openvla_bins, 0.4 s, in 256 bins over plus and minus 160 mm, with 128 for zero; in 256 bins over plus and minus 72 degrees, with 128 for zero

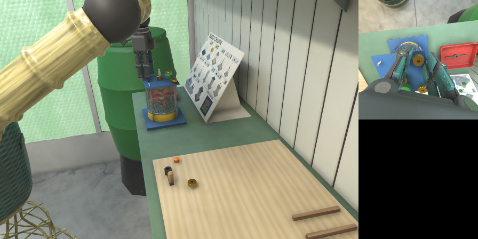R -134 -191 1137, 6 88 47, 19 -47 86, 32. Base. Camera 555, -6 -88 -47

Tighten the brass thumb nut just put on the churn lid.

128 128 128 123 56 89 73 128 128 128
